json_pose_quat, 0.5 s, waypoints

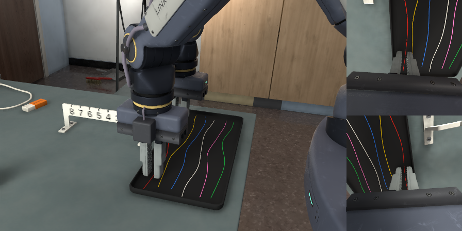R 459 -79 868, 0 -1 -100, 100 -10 0, 11. L 456 111 867, -1 0 -100, -100 6 1, 11. Base. Camera 287 592 1215, 24 -87 -43, -96 -28 2
{"right": {"position": [0.459, -0.079, 0.868], "rotation": [0.003, 0.740, 0.672, -0.002], "gripper": 0.011}, "left": {"position": [0.456, 0.111, 0.867], "rotation": [0.001, 0.685, -0.729, -0.002], "gripper": 0.011}, "base": [0.000, 0.000, 0.000]}

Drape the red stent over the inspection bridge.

{"right": {"position": [0.459, -0.078, 0.866], "rotation": [0.004, 0.740, 0.672, -0.001], "gripper": 0.006}, "left": {"position": [0.456, 0.111, 0.866], "gripper": 0.009}}
